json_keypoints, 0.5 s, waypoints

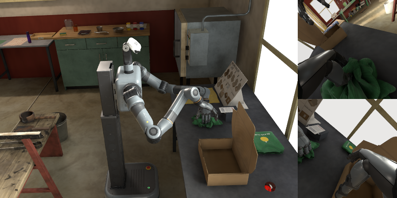R 552 -247 214, 0 0 -100, 100 0 0, 96, tips 17 -13 122, 29 106 123, 6 107 125, -18 107 121. L 590 -15 29, 1 -3 -100, 1 100 -3, 10, tips 18 -36 122, 25 -64 125, 6 -63 125, -14 -59 121. Base. Camera 191 -1769 1210, -1 88 -48, 100 -2 -4
{"right": {"points": [552.3, -246.5, 333.7, 494.2, -246.9, 213.8, 610.2, -246.9, 213.7], "thumb": [16.8, -12.7, 121.9], "index": [29.1, 106.0, 123.5], "middle": [5.6, 107.0, 124.6], "ring": [-18.0, 106.8, 121.1]}, "left": {"points": [588.6, -10.9, 148.5, 589.7, 0.5, 28.1, 589.4, -30.0, 29.1], "thumb": [18.3, -36.2, 121.7], "index": [25.0, -63.9, 125.1], "middle": [5.6, -62.5, 124.7], "ring": [-13.7, -59.1, 120.7]}, "base": [0.0, 0.0, 0.000]}

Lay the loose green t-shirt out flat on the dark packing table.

{"right": {"points": [547.9, -253.9, 334.4, 491.8, -243.1, 214.0, 607.8, -245.2, 215.7]}, "left": {"points": [587.6, -7.7, 172.8, 588.3, -1.4, 52.6, 588.1, -21.4, 53.2], "thumb": [21.3, -63.2, 109.6], "index": [23.1, -43.2, 116.9], "middle": [5.6, -50.7, 119.8], "ring": [-12.8, -54.3, 118.9]}}
